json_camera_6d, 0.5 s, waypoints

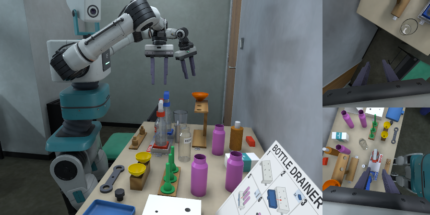R -10 -118 1049, -1 100 2, -100 -1 7, 44. L 180 -200 1424, 23 89 39, -84 39 -38, 46. Base. Camera 483, -1 -96 -28
{"right": {"position": [-0.010, -0.118, 1.049], "rotation": [-0.074, 0.020, -0.997, -0.997, -0.011, 0.073], "gripper": 0.044}, "left": {"position": [0.180, -0.200, 1.424], "rotation": [0.493, 0.243, -0.835, -0.839, 0.385, -0.383], "gripper": 0.046}, "base": [0.000, 0.000, 0.000]}

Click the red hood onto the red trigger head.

{"right": {"position": [-0.045, -0.103, 0.973], "rotation": [-0.072, 0.014, -0.997, -0.997, -0.016, 0.072], "gripper": 0.044}, "left": {"position": [0.180, -0.200, 1.424], "rotation": [0.493, 0.244, -0.835, -0.839, 0.386, -0.383], "gripper": 0.046}, "base": [0.000, 0.000, 0.000]}
